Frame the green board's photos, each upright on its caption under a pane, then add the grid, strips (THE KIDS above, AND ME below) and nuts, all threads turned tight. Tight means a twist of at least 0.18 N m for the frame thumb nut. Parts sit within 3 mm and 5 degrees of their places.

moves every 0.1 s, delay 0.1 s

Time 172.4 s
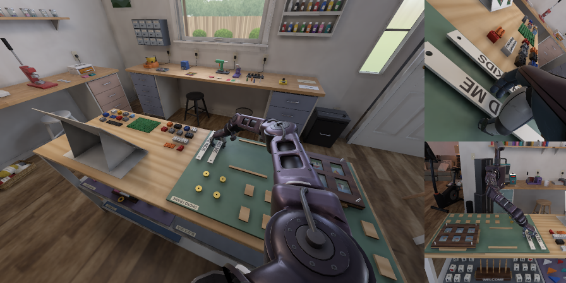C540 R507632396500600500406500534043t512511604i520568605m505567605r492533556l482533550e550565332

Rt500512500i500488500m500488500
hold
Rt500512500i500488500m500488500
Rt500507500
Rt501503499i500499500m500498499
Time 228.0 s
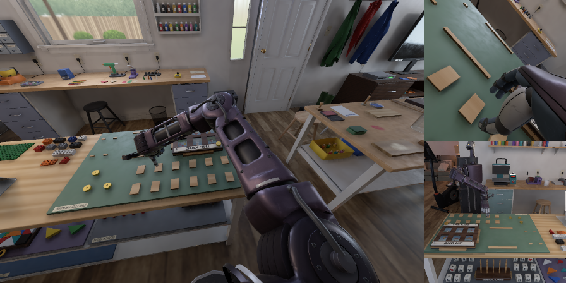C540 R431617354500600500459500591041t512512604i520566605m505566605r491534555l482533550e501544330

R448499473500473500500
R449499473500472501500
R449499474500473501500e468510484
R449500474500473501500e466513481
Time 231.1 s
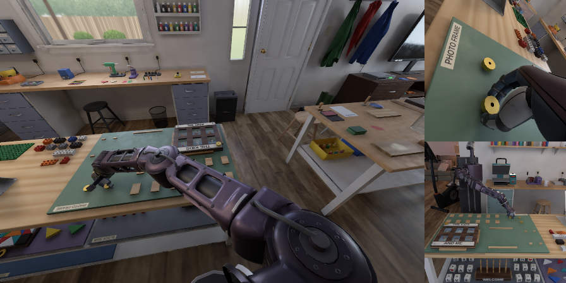C540 R387632333500600500406500534023t513520604i520556606m505556606r491534555l482533550e471570308

Rt500499500i500499500m500497500
Rt501505499i499497499m500498499
Rt501511497i499496498m500497498r500500498l500500498
Rt501515497i499494498m500496498l501500498
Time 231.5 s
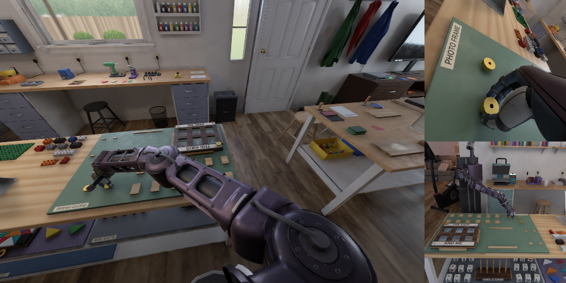C540 R387632333500600500406500534022t513519605i520554606m505554606r491534555l482533550e471570308

R501498498t501513497r500500497
R501489498t501513497i499493498m500494498l501501498
R501479499r500500498e505491509
R502473501r500500498l500500498e507488511
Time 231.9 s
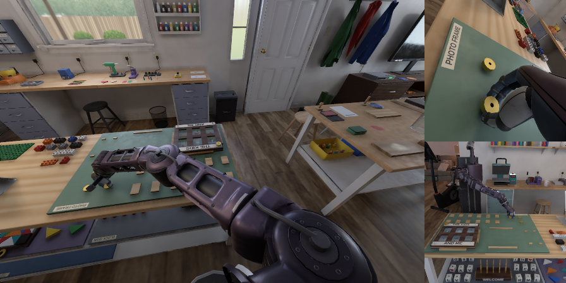C540 R387630333500600500406500534020t512521604i520554605m505554605r491534552l483533547e473567310

R505472503
R516473512r500500498l500500498
R529476521500499500500
R539485530500498500500t502512497r500500498l500501498
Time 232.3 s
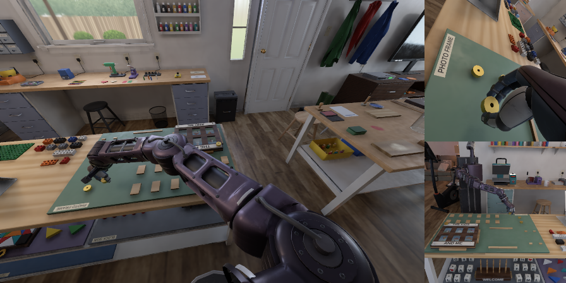C540 R391620336500600500406500534020t512521604i520554605m506554605r492534550l482533545e480562319

R544493533500497500500
R545499534500497499500
R544499533r500501499l500501499e539498519
R544499533500498500500e536498517
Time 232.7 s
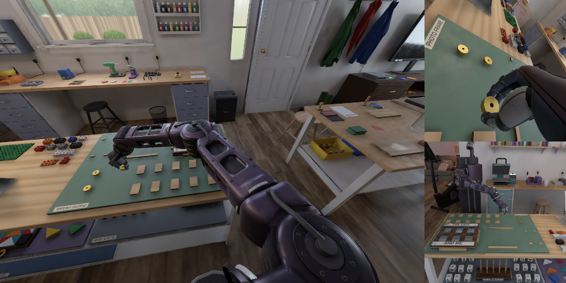C540 R408617350500600501405500531020t513521604i520554605m506554605r492534549l482534543e496561329

R544499533500498500500
R545499533500498500500
R545499534500498500500r500501499
R544500534500497499500
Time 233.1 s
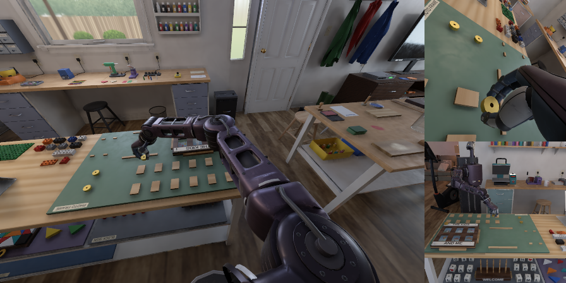C540 R425617363500600500404499529020t513521604i520554605m506554605r492535548l482535543e510561333

R544499533500497499500
R544499533
R543499532500498500500e519503502
R536500526e513500501
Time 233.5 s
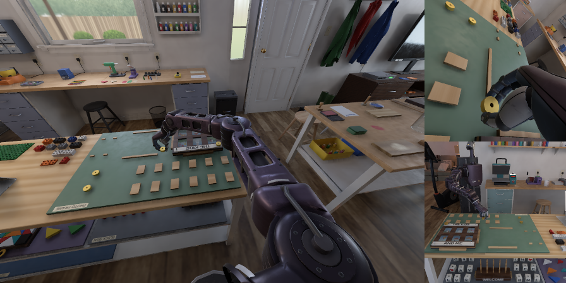C540 R443617377500600500403500525020t513521604i520554605m506554605r492535547l482535543e519563335

R525499519
R513498509
hold
R500499499
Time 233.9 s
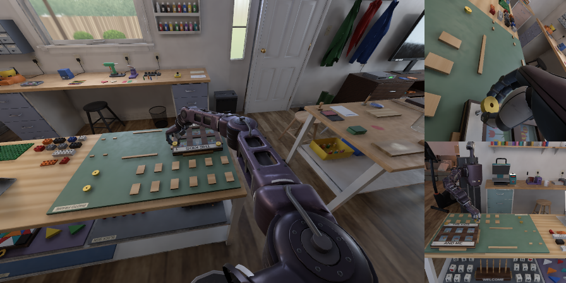C540 R451617384500600500403500524020t513521604i520554605m506554605r492535547l482535543e521563335

hold
R499499498500499500500
hold
hold
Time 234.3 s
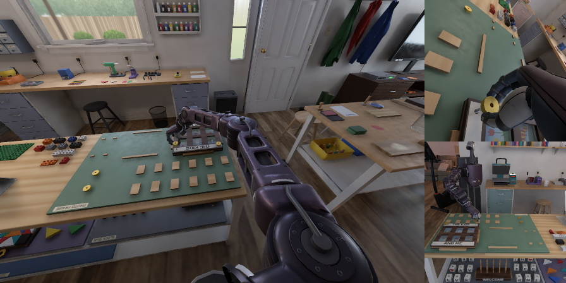C540 R451617384500600500403500524020t513521604i520554605m506554605r492535547l482535543e521563335

R500499499
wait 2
R500504499
R500509499
R500510499
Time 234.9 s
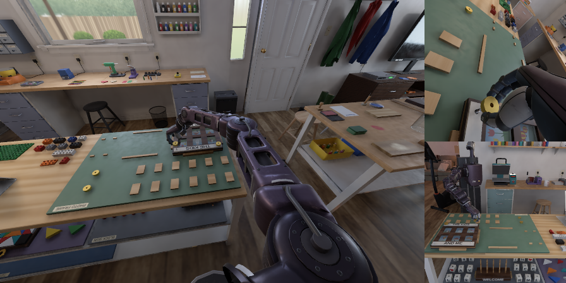C540 R451618385500600500403500523020t513521604i520554605m506554605r492535547l482535543e520564335

R500508499
R500506499
R500505499
R500504499
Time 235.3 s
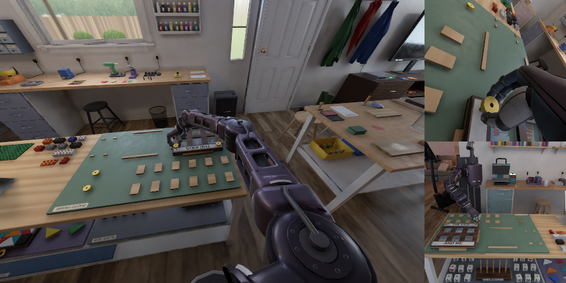C540 R451621385500600500403500523020t513521604i520554605m506554605r492535547l482535543e520566334

R500504498
hold
hold
hold
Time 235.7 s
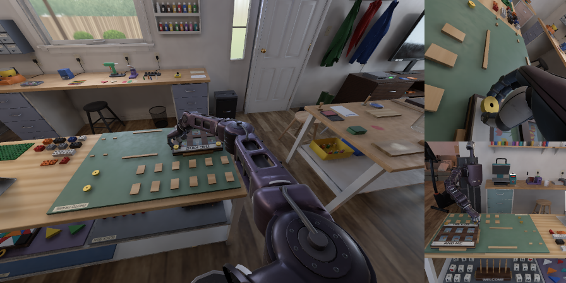C540 R451623384500600500403500523020t513521604i520554605m506554605r492535547l482535543e519567334

hold
hold
hold
R500498498
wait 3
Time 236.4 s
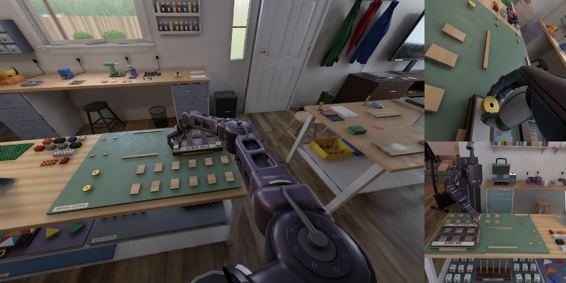C540 R451623384500600500403500523020t513521604i520554605m506554605r492535547l482535543e520567334

R500501499
R500502499500501500500
R500502498500504500500
R500501498501510500500
R501500499501522500500
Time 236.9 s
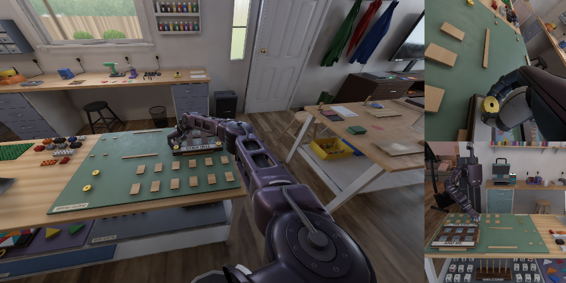C540 R451624384500600500404500529020t513521604i521554605m506554605r492535547l482535543e521567334

R501500499500533500500
R501500499500540500500
R501500498499544500500
R501500499500546501500
